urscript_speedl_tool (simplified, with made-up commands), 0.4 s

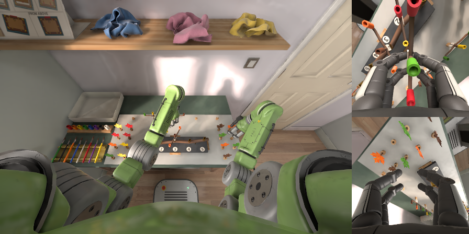R 355 657 325, -17 98 13, -59 0 -81, 34, tips 19 -25 146, 18 25 147, -18 25 146, -18 -25 146. L -37 662 386, -13 99 -6, -60 -3 80, 6, tips 18 10 145, 18 -12 146, -18 -5 145, -18 5 145. Base. Head 0 57. Camera 1681, 0 84 54, 100 0 0

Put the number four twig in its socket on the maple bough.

right: speedl(in_tool([0.000, 0.000, 0.000, 0.00, 0.00, 0.00]), a=5)
right: rq_move(187)
right: set_thumb([0.000, 0.000, 0.000])
right: set_index([0.000, 0.000, 0.000])
right: set_middle([0.000, 0.000, 0.000])
right: set_ring([0.000, 0.000, 0.000])
left: speedl(in_tool([-0.101, -0.214, -0.024, 0.10, 0.05, -0.39]), a=5)
left: rq_move(255)
left: set_thumb([0.000, 0.000, 0.000])
left: set_index([0.000, 0.000, 0.000])
left: set_middle([0.000, 0.000, 0.000])
left: set_ring([0.000, 0.000, 0.000])
set_base([0.000, 0.000, 0.000])
set_head([0.00, 0.00])
